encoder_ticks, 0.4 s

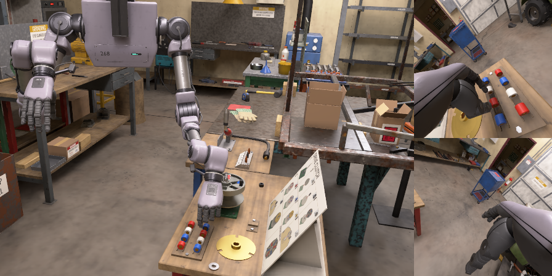R joints 24 16 127 -163 112 -169, 476 -198 399, 0 0 -100, 100 0 0, 96, tips 15 -12 123, 26 105 124, 5 106 125, -16 106 122, -40 102 103. L joints 16 6 72 21 -54 -25, 564 287 70, 0 -1 -100, -95 31 0, 11, tips 15 -28 124, 22 -64 125, 5 -43 74, -11 -40 66, -27 -38 60. Torso joints 619. Base. Camera 1601 122 778, -92 14 -36, 14 99 4
2319,2235,3493,197,3325,121,96,15,-12,123,26,105,124,5,106,125,-16,106,122,-40,102,103,2234,2119,2862,2288,1435,1764,11,15,-28,124,22,-64,125,5,-43,74,-11,-40,66,-27,-38,60,619,0,0,2048

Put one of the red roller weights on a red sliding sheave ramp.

2319,2235,3493,197,3325,121,96,15,-12,123,26,105,124,5,106,125,-16,106,122,-40,102,103,2237,2118,2838,2292,1458,1755,12,15,-27,124,22,-65,125,5,-44,75,-11,-40,66,-27,-38,60,619,0,0,2048
